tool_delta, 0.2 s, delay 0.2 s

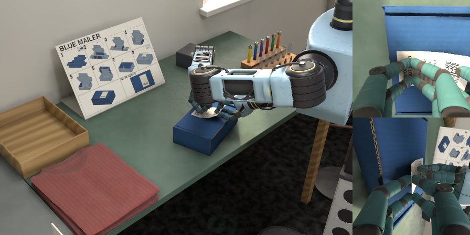R 164 904 1319, -71 57 42, -49 -82 29, 0, tips 19 -5 131, 19 7 131, -19 8 131, -19 -5 131. L 97 921 1361, 0 100 1, 86 1 -51, 0, tips 18 4 129, 19 -5 129, -19 -2 129, -19 8 129. Base. Camera 1807, 0 58 82, 100 0 0

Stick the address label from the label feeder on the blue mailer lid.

R500510500500500500518t500485500i500514500m500514500r500483500 L499501508499500500501t500476486i500534475m500529478r500469479
